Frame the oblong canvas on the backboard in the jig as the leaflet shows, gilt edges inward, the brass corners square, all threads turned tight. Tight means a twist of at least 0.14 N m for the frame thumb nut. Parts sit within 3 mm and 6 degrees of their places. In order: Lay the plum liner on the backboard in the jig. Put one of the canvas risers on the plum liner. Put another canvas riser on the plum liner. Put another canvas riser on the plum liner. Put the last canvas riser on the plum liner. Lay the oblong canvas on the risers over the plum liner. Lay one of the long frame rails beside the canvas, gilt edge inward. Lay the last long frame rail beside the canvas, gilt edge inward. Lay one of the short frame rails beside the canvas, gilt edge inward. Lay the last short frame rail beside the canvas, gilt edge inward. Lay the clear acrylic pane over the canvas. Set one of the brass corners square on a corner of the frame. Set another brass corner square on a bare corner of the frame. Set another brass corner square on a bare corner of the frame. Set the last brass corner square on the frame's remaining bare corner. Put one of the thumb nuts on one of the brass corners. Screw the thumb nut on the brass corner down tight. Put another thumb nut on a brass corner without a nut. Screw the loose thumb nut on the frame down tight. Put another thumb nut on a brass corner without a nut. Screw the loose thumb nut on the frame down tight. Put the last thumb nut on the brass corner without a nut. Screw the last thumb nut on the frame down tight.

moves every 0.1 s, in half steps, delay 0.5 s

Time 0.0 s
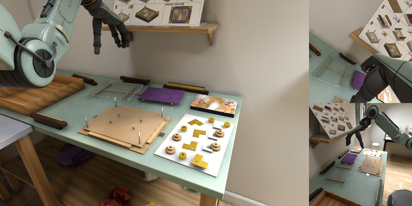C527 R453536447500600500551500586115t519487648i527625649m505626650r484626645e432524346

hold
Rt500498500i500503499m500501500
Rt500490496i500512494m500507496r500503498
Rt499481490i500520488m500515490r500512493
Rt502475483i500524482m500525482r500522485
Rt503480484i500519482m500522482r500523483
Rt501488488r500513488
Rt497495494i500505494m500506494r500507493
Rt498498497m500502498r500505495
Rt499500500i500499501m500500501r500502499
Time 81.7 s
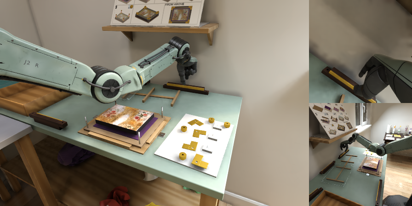C527 R537586482511597521544476587016t520532649i520581650m508552590r486548580e459552385

R501522503491500504500
R501524503488500505500
R501522503488500505500
R499520502491500504500
R499518502495500502500
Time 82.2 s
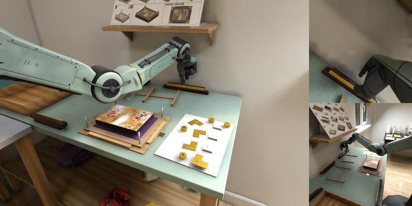C527 R537587482510598519544478587016t520532649i520581650m508552590r486548580e459551386

R500510500
R500502500
hold
hold
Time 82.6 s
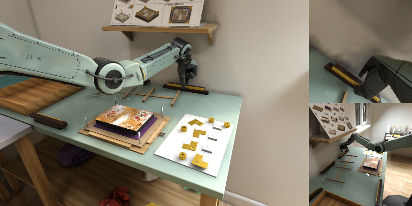C527 R537592483506599512544486589016t520532649i520581650m508552590r486548580e461546389

Rt500502500i500499500
Rt500505500i500496500
hold
Rt500504500i500496500
Rt500504500i501496500
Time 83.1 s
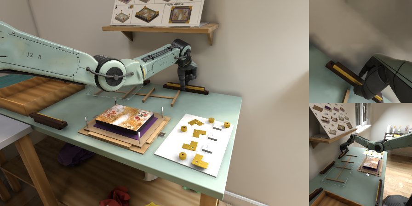C527 R537594483505599511544488589016t520532649i520581650m508552590r486548580e461544389

Rt500499500i501496500
Rt499500500i500501500
Rt500507498i500494498m500500498r500500499
Rt501515496i501487496m500499496r500500496
Rt502519494i503482494
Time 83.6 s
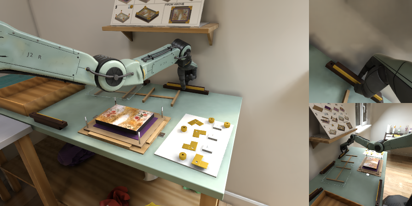C527 R537594483505599511544488589009t520536649i521577650m508552590r486548580e461544389

R500496500m500500496r500500496
R501484498506500496500m500500496r500500497
R496470494510500494500m500500496r500500497
R478466478504500497500m500500496r500501497
R461464462496500503500
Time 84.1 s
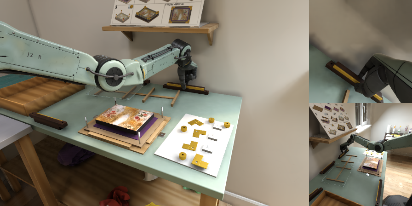C527 R537594483505599511544488589005t520538648i521574649m508552587r486548577e461544389

R451472451493500505500m500500496r500501497
R446480444
R441484439496500504500m500501497r500501497
R438484435
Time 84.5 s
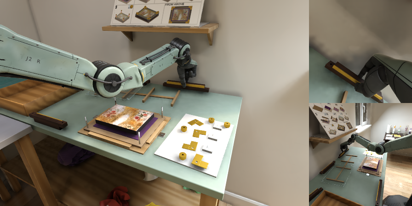C527 R536590481508599515544483588005t519539648i521574649m508552582r487548573e460548388

R435482434
R430484429m500501499r500502499
R428484426
R426484425
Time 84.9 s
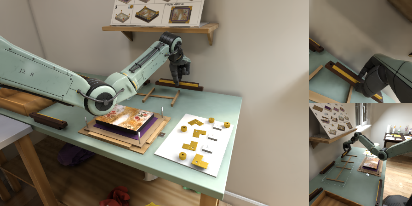C527 R523584468506599512545487588005t519539648i521574649m508552578r486550569e451564380

R429482424
R429482424496500503500
R428484426
R428488426
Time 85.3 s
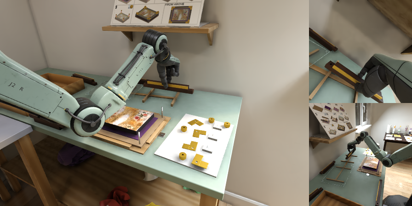C527 R508580453506599512545487588006t519539648i521574649m508554576r486552568e442575370

R431492427
R447504444
R466514465
R485512486
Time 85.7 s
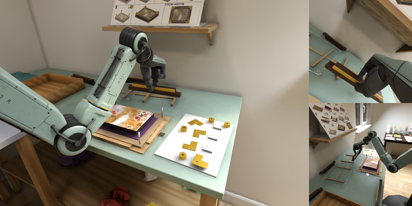C527 R492576436506599511545487588006t519539648i521574649m508554576r486552568e433584361

R496504498
hold
R500500500
hold
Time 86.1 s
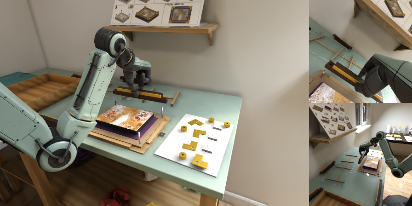C527 R480576424506599511545488588006t519539648i521574649m508554576r486552568e425589354

hold
hold
hold
R498500499500502500500
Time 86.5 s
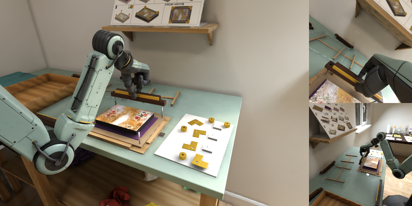C527 R479577424505599510545489589006t519539648i521574649m508554576r486552568e425589354

R497502496500504500500
R497504496500504500500
R497504496
R498504499501502498500
R500508500
R500510500
R498512499
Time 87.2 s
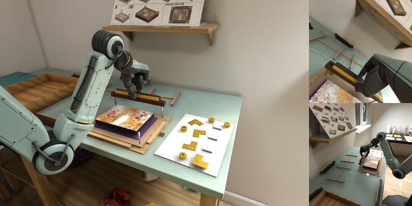C527 R479577423505599510546489588006t519539648i521574649m508554576r486552568e424589353

R498512499
R500510500
R500510500
R500510500
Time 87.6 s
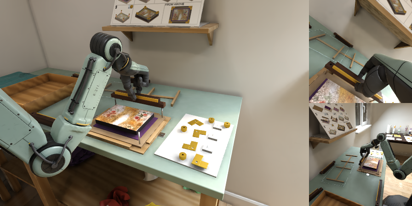C527 R479579423506599510548488587006t519539648i521574649m508554576r486552568e422590352

R500510500
R500510500
R500510500
R500508500
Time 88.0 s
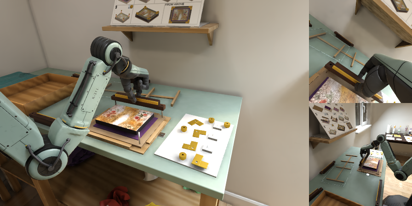C527 R479581423506599510548488587006t519539648i521574649m508554576r486552568e421591351

R500508500
R500508500
R500508500
R500508500
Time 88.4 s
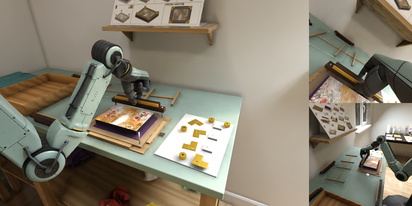C527 R479584423506599510548488587006t519539648i521574649m508554576r486552568e419591349

Rt503517495
hold
hold
Rt502512497i501488497
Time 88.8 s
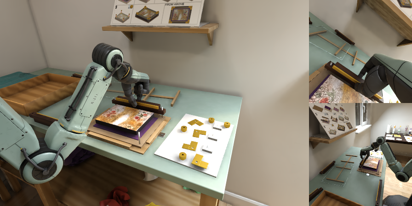C527 R479586423506599510548488587006t519539648i521574649m508554576r486552568e418592348

Rt500504499i500497499
Rt500499500i500501500
hold
Rt500499500
Rt500499500i500500499
Rt500497500i500502500m500500502r500499502
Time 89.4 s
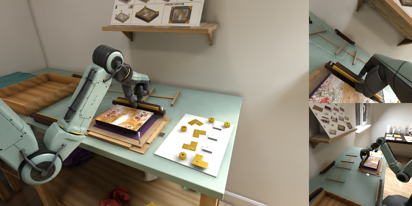C527 R479587423506599510548488587006t519538648i521574649m508554576r486552568e417592348

Rm500499506r500498505
R497496501r500498505
R494474508497500501500m500499504
R484454519495500502500m500500503r500499503
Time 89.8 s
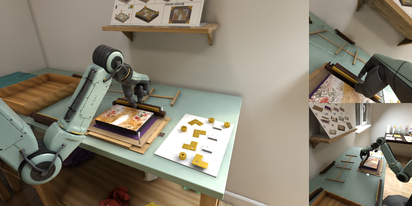C527 R479587423506599510548488587008t519537648i521576650m508554576r486552568e418592348

R461462546491502504500i499501500r500499504
R444480566487504507500m500500503r500499505
R448492563489502508500r500499504
R461498547493502505500m499500503
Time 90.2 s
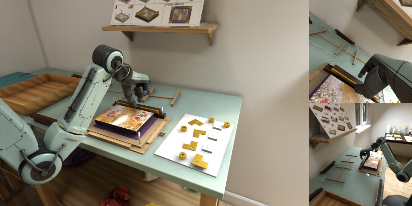C527 R479586423506599510548488587011t519535648i521577650m508553581r486550572e418592348

R480500521496500503500m499500503
R495500506499500502500r500500501
R500500500m500500503
hold
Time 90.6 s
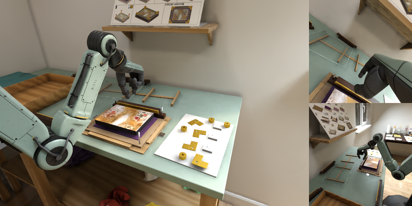C527 R471579432503600504549495587012t519534648i521578650m508552584r487549577e422588359

Rt500499500i500500501
Rt500493502i500508502m500501506r500500502
Rt500479503i499523503m499505526r500499519
Rt500466502i502532501m497531551r498517549
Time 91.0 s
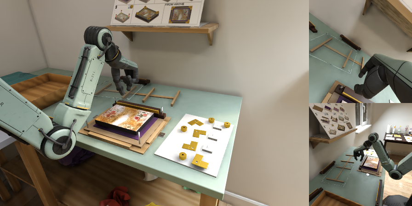C527 R466579438500600500550500586012t519534648i520579650m508552588r487548579e421587365

Rt501463498i503534497m496559551r497553561
Rt501474496i507523496m499566529r497569543
Rr500553514
Rm501518499
Rr500514498
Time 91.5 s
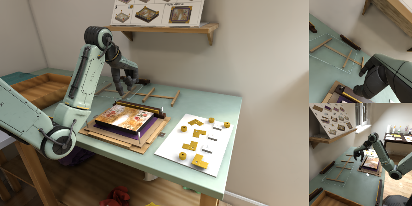C527 R466579438500600500550500587026t519525650i520590652m508552600r487547586e421587364

Rt500499500
R496500504t500506501i500498501m500497500r500499499
R476500526t500510501i500495501m500493500r500491499
R455500549500502500500t500512501i500492501m500491500r500489500
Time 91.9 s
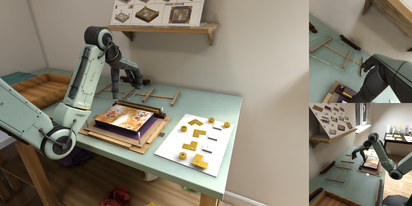C527 R466579438500600500550500587115t520489648i526624649m505621650r483613648e421587364

R443500565t500509500i500491500m500490500r500490500
R436500573500502500500t500506500i500490499m500490500r500490500
R434498574500504500500t500503498i500490499m500489500r500490500
R432498573t500502498i500490500m500489500r500490500
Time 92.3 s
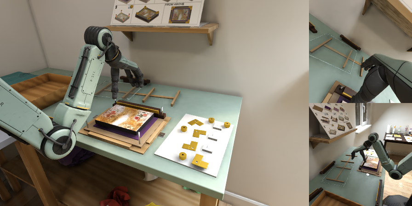C527 R465579439500600500550500587115t520488648i527624649m505625649r484624646e421587365

R434498574503502499500t500506499i500490500m500489500r500490500
R434500574503504499500t500509500i500490500m500490500r500489500
R434500574t500510500i500490500m500490500r500489500
R433498576502502501500t500511500i500489500m500489500r500489500
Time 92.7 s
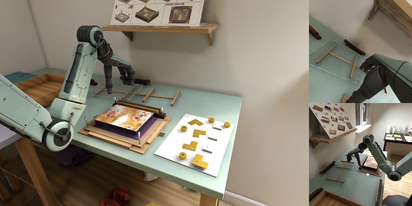C527 R454579452500600500551500586091t520502650i527612650m505612649r484610645e417585372

R432498573502504501500t500511500i500489500m500489500r500495500
R434500574t500511500i500496500m500496500r500495500
R434500574502502501500t500510500i500496500m500496500
R434498574502504501500t500501500m500499500
